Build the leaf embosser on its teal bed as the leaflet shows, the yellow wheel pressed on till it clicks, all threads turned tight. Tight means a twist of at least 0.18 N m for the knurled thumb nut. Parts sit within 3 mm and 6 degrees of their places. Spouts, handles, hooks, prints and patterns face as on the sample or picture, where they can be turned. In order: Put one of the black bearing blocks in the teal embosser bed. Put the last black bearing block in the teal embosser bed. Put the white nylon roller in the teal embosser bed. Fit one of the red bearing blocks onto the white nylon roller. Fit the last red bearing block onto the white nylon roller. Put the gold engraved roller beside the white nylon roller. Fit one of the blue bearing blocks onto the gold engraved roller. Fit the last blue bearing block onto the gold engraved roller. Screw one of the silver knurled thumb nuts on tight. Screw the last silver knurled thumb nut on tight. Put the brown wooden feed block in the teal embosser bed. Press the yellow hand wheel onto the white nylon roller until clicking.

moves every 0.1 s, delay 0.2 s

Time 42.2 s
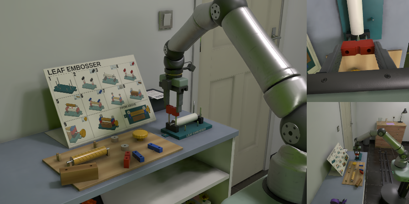C519 R520619578500600500566500425057e553519504

hold
R500510500
R500521500
R499523500
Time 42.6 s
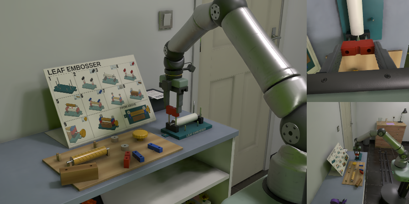C519 R520620578500600500566500425057e553519504

R500518499
R500510499
hold
hold
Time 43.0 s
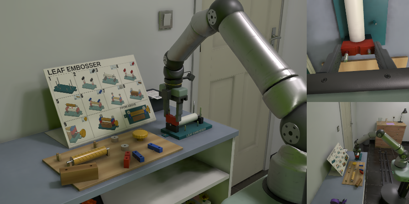C519 R520629578500600500566500425057e552523507

hold
hold
R500500500500500500515
hold
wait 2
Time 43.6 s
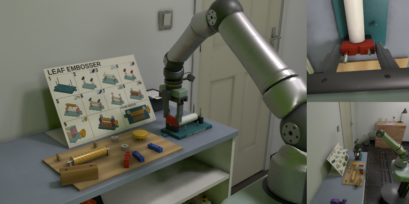C519 R520629577500600500566500425072e552523507

R500495500
R500486500
R499476498500501500500
R496469494500502500500
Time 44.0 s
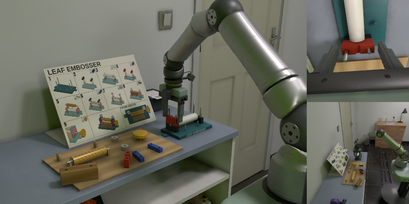C519 R520626578500600500566500425072e552522506

R489471483500505500500
R480480466500511500500
R472491453500515500500
R469500447500517500500
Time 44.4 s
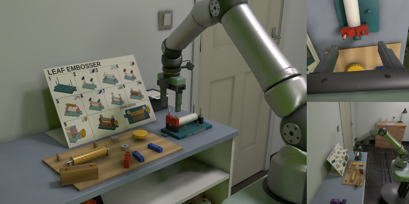C519 R515615569500600500559500419072e551514497

R468504444499518500500
R467505443499518500500
R467505444500518500500
R467506444500518500500e488493471
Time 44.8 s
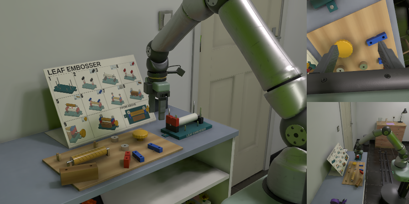C519 R501616545499600500535500406072e545508483

R469507446500517500500
R471508450500516500500
R474511457500514500500
R481517466499511500500
